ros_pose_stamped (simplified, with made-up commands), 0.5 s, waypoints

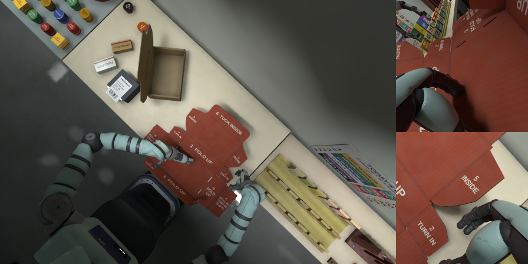R 611 -203 878, -47 8 -88, 85 30 -43, 50, tips 13 8 104, 18 70 106, 3 71 105. L 505 44 794, 1 -2 -100, -45 89 -2, 76, tips 13 5 105, 18 -84 105, 4 -83 105. Base. Camera 589 11 2084, 5 6 -100, 70 -71 0
right_pose: {position: {x: 0.6114, y: -0.2034, z: 0.8784}, orientation: {x: -0.582, y: -0.775, z: 0.115, w: 0.219}}
right_gripper: {position: 0.0501}
right_thumb: {thumb_x: 0.0125, thumb_y: 0.0081, thumb_z: 0.1043}
right_index: {index_x: 0.0179, index_y: 0.0705, index_z: 0.1057}
right_middle: {middle_x: 0.0034, middle_y: 0.0711, middle_z: 0.1049}
left_pose: {position: {x: 0.5046, y: 0.0444, z: 0.7939}, orientation: {x: -0.232, y: 0.973, z: -0.010, w: 0.005}}
left_gripper: {position: 0.0759}
left_thumb: {thumb_x: 0.0132, thumb_y: 0.0049, thumb_z: 0.1047}
left_index: {index_x: 0.0178, index_y: -0.0839, index_z: 0.1053}
left_middle: {middle_x: 0.0038, middle_y: -0.0833, middle_z: 0.1053}
base: {forward: 0.0000, left: 0.0000, turn_left: 0.000}

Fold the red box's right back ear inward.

right_pose: {position: {x: 0.5927, y: -0.1897, z: 0.8248}, orientation: {x: -0.597, y: -0.761, z: 0.130, w: 0.217}}
right_gripper: {position: 0.0500}
right_thumb: {thumb_x: 0.0126, thumb_y: 0.0077, thumb_z: 0.1043}
right_index: {index_x: 0.0179, index_y: 0.0703, index_z: 0.1057}
right_middle: {middle_x: 0.0035, middle_y: 0.0704, middle_z: 0.1053}
left_pose: {position: {x: 0.5030, y: 0.0449, z: 0.7823}, orientation: {x: -0.229, y: 0.973, z: -0.001, w: -0.001}}
left_gripper: {position: 0.0804}
left_thumb: {thumb_x: 0.0112, thumb_y: 0.0061, thumb_z: 0.1043}
left_middle: {middle_x: 0.0046, middle_y: -0.0916, middle_z: 0.1059}
base: {forward: 0.0000, left: 0.0001, turn_left: 0.000}
